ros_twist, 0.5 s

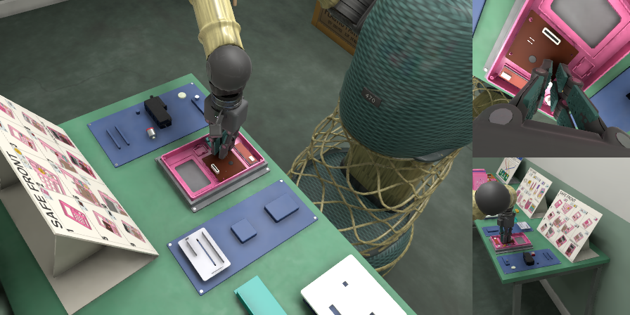R 602 -98 41, -1 0 -100, 34 -94 -1, 10. Camera 1017 394 799, -43 -46 -78, -79 60 8

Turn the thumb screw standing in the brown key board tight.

twist: {linear: {x: -0.002, y: -0.018, z: 0.000}, angular: {x: -0.02, y: 0.00, z: -1.75}}
gripper: {position: 0.007}
